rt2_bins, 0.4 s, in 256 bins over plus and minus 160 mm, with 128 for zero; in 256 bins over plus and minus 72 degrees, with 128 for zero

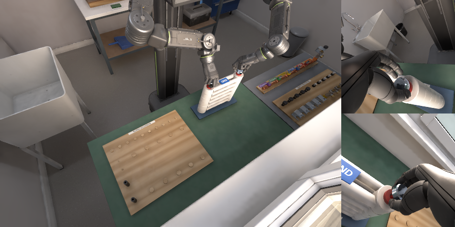R 497 -108 1032, 0 0 -100, 99 -11 0, 13, tips 12 27 104, 20 54 105, 5 51 104, -8 36 47, -18 35 42. L 499 95 1037, -1 0 -100, 69 73 0, 32, tips 14 -18 105, 20 -61 105, 5 -63 105, -8 -36 47, -18 -35 42. Base. Camera 885 -583 1642, -46 29 -84, 51 86 2

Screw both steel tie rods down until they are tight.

0 128 128 129 128 128 170 117 129 114 128 128 137 128 128 140 128 128 127 134 127 128 131 129 128 127 128 128 169 136 127 133 127 128 127 128 129 128 128 128 130 133 127 128 131 128 128 128
